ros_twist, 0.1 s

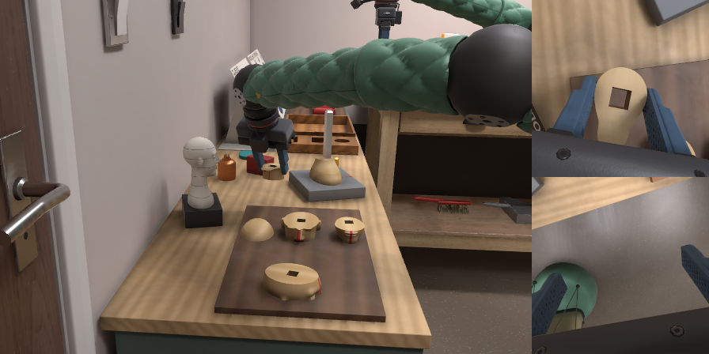R 677 -641 1095, 0 0 -100, 0 -100 0, 110. L 926 -163 877, -12 -43 -89, -96 27 0, 45. Camera 784 937 1207, 13 -94 -30, -99 -15 1

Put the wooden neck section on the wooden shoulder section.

right_twist: {linear: {x: -0.002, y: -0.002, z: 0.000}, angular: {x: 0.00, y: 0.00, z: 0.00}}
right_gripper: {position: 0.110}
left_twist: {linear: {x: -0.045, y: -0.040, z: 0.040}, angular: {x: 0.07, y: -0.10, z: -1.21}}
left_gripper: {position: 0.035}
